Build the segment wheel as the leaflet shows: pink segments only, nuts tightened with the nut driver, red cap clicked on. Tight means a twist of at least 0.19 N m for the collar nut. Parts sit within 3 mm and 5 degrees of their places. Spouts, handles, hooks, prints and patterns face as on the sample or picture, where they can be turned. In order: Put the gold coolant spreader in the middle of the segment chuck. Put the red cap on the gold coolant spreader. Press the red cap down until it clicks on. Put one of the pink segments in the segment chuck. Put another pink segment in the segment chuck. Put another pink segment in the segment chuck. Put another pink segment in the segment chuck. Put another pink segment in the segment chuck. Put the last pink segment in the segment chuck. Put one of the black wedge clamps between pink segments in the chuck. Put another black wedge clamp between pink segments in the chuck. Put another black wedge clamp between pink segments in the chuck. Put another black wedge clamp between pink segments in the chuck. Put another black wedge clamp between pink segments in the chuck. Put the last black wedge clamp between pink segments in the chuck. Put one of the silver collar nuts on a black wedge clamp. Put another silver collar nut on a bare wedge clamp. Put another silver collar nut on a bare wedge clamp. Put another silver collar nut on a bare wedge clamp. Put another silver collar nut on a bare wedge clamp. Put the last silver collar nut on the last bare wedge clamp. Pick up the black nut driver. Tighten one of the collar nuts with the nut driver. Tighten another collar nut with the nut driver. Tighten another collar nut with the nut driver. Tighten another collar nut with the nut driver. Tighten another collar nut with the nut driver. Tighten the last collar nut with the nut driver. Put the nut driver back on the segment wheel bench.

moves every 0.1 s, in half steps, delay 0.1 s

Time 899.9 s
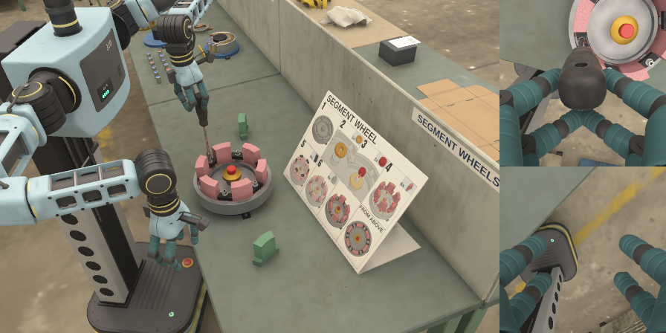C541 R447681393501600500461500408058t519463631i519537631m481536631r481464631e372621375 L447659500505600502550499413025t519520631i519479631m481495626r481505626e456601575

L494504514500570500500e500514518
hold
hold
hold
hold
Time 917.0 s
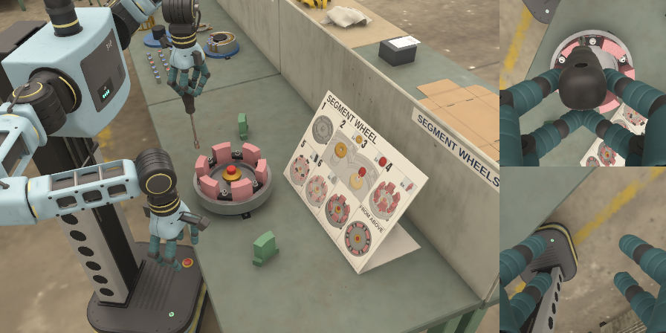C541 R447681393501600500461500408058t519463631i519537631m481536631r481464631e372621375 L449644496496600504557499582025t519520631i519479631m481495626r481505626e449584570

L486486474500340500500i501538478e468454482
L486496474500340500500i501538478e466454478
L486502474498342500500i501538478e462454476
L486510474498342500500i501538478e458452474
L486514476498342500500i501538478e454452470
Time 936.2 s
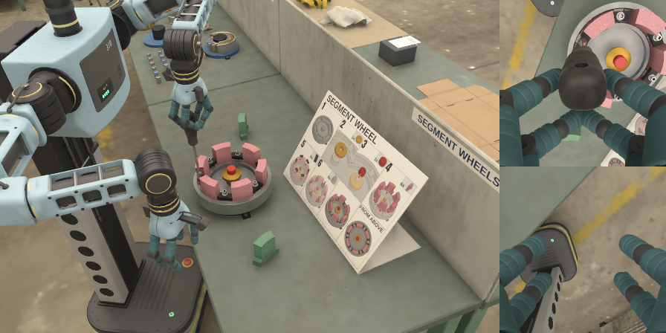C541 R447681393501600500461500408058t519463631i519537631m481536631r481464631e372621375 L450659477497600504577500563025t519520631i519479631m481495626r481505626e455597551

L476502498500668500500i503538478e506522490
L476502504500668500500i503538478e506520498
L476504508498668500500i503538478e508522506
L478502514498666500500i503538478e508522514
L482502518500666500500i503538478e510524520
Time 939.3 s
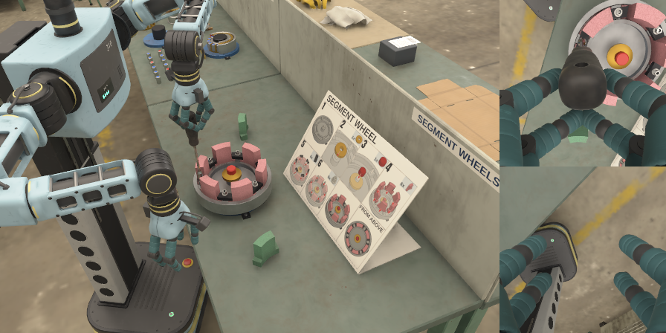C541 R447681393501600500461500408058t519463631i519537631m481536631r481464631e372621375 L451658476495600505568499574025t519520631i519479631m481495626r481505626e455596550

L502498530500340500500i503538479e490468538
L498498530500338500500i503538479e486462538
L492498530500338500500i503538479e482460536
L486498526500338500500i503538479e476454530
L482498524500340500500i503538479e470450524
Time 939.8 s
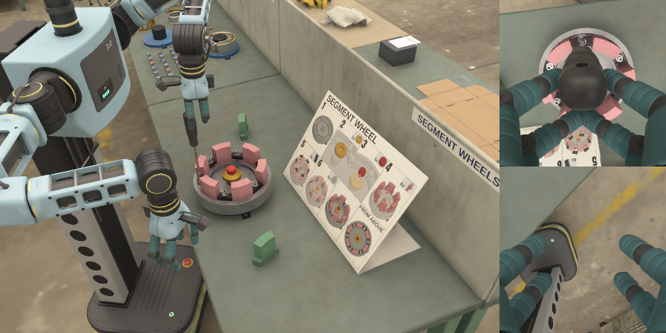C541 R447681393501600500461500408058t519463631i519537631m481536631r481464631e372621375 L452658481494600499467499594025t519520631i519479631m481495626r481505626e453589558

L478498520500338502500i503538479e466446516
L474498516498338500500i503538479e460442506
L472498510498338500500i503538479e454438492
L470498504498340500500i503538479e448436481
L472498498500340500500i503538479e442436467
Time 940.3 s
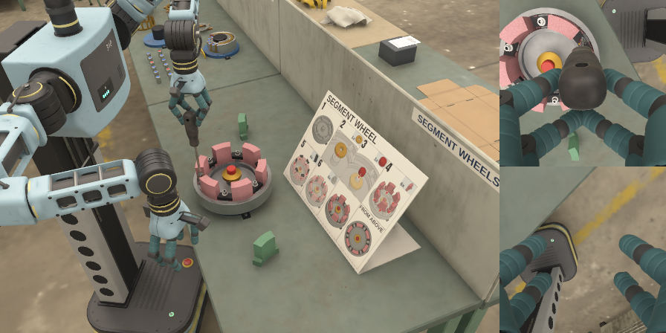C541 R447681393501600500461500408058t519463631i519537631m481536631r481464631e372621375 L448658484499600493401500515025t519520631i519479631m481495626r481505626e446578561

L474498492500338500500i503538479e436440455
L476498486500338500500i503538479e429444445
L480498484498346500500i503538479e429452441
L486498488498386500500i503538479
Li503538479
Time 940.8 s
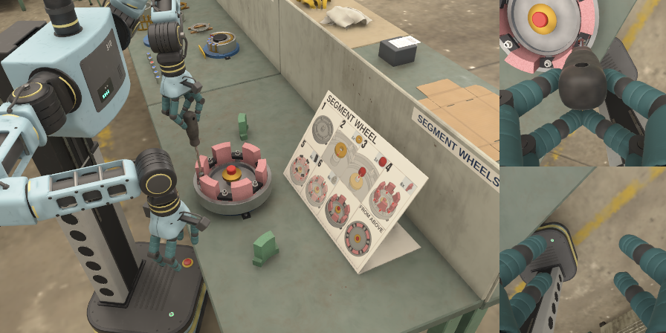C541 R447681393500600500461500408058t519463631i519537631m481536631r481464631e372621375 L443658482505600496440500420025t519520631i519479631m481495626r481505626e433567552

Li503538479
L500498502500490500500i502538479
Li502538479
Li502538479
L496500504500502500500i502538479
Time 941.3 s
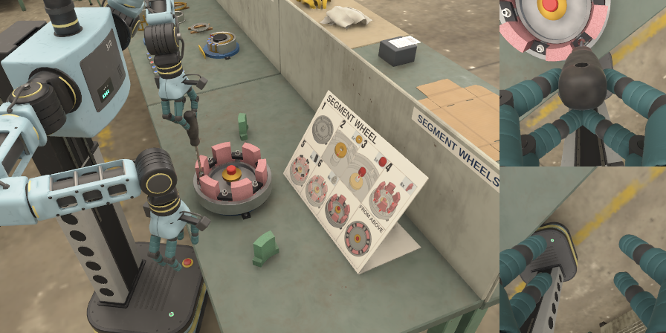C541 R447681393501600500461500408058t519463631i519537631m481536631r481464631e372621375 L443658482506600497465499406025t519520631i519479631m481495626r481505626e430565549

L496502508500518500500i502538479
L498506512500540500500i502538479
L504506518500580500500i502538479
L512504522498618500500i502538479e556538547
L518504522498646500500i502538479e567552553
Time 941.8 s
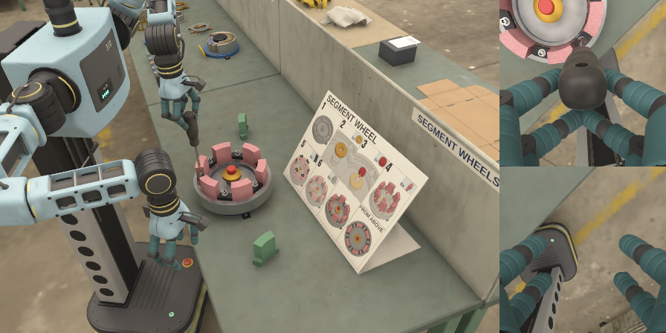C541 R447681393501600500461500408058t519463631i519537631m481536631r481464631e372621375 L443659482505600496449499414025t519520631i519479631m481495626r481505626e432566551

L524504518500660500500i502538479e569562549
L528504512500664500500i502538479e566570539
L530504506500666500500i502538479e562574527
L530504500500666500500i502538479e556572513
L530504494500666500500i502538479e550570499
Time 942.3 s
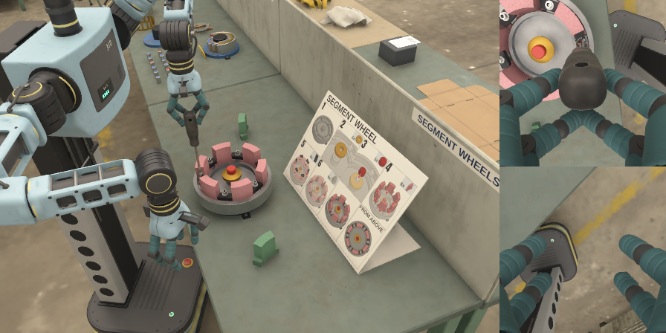C541 R447681393501600500461500408058t519463631i519537631m481536631r481464631e372621375 L447659485499600493400499499025t519520631i519479631m481495626r481505626e445577561

L526504486500668500500i502538478e542566484
L522504480500668500500i502538478e536562472
L516504476500668500500i502538478e528554464
L508504474500668498500i502538478m500519488e522548458
L500500472500666500500i502538478e516542454
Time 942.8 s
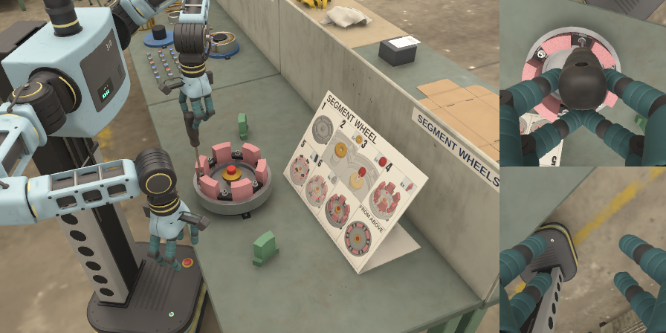C541 R447681393501600500461500408058t519463631i519537631m481536631r481464631e372621375 L452659482493600498455499589025t519520631i519479631m481495626r481505626e453589558

L492500472500666500500i502538479e512538454
L486500474500666500500i502538479e508532454
L482500476498666500500i502538479e506530460
L476500480498668500500i502538479e504526466
L472500486500668500500i502538479e502522472
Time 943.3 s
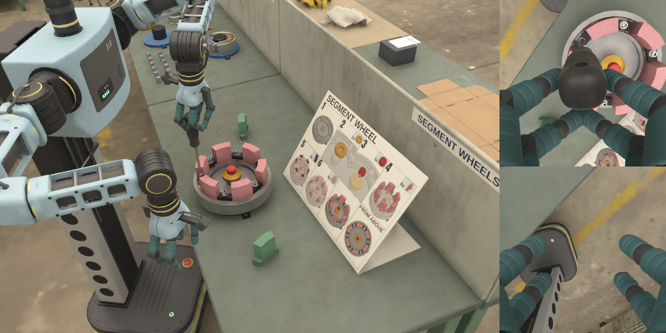C541 R447681393501600500461500408058t519463631i519537631m481536631r481464631e372621375 L452659477495600505561499579025t519520631i519479631m481495626r481505626e455596550

L468500492500668500500i502538479e502518480
L466500500500666500500i502538479e504518490
L466498506500666500500i502538479e506516502
L468498514500666500500i502538479e508518510
L474498520500666500500i502538479e508516520
